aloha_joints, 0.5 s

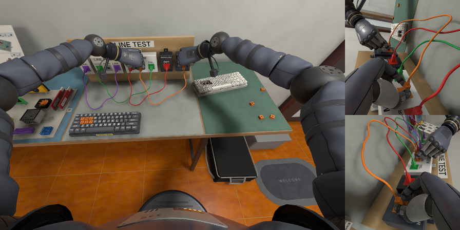R joints 85 25 -90 63 110 -39 -83, 725 -57 124, 61 7 -79, -10 99 0, 0, tips 17 38 124, 16 60 125, 6 45 64, -10 43 57, -22 41 52. L joints 87 39 -94 68 125 -41 -97, 713 162 124, 61 -8 -78, 11 99 -2, 0, tips 17 -37 123, 16 -59 126, 7 -45 63, -10 -43 56, -22 -42 51. Torso joints 634. Base. Head 0 54. Camera 120 0 535, 59 0 -81, 0 -100 0
[1.514, 0.673, -1.636, 1.184, 2.175, -0.707, -1.699, 0.00, 0.017, -0.037, 0.123, 0.016, -0.059, 0.126, 0.007, -0.045, 0.063, -0.010, -0.043, 0.056, -0.022, -0.042, 0.051, 1.486, 0.440, -1.571, 1.103, 1.927, -0.682, -1.441, 0.00, 0.017, 0.038, 0.124, 0.016, 0.060, 0.125, 0.006, 0.045, 0.064, -0.010, 0.043, 0.057, -0.022, 0.041, 0.052, 0.634, 0.000, 0.000, 0.000, 0.001, 0.940]

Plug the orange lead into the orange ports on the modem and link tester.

[1.483, 0.639, -1.584, 1.092, 2.218, -0.784, -1.811, 0.00, 0.018, -0.068, 0.108, 0.023, -0.025, 0.108, 0.007, -0.045, 0.063, -0.010, -0.043, 0.056, -0.022, -0.042, 0.051, 1.457, 0.409, -1.516, 1.014, 1.977, -0.745, -1.572, 0.00, 0.017, 0.070, 0.108, 0.023, 0.026, 0.108, 0.006, 0.046, 0.062, -0.011, 0.043, 0.056, -0.022, 0.042, 0.051, 0.634, 0.000, 0.000, 0.000, 0.001, 0.940]
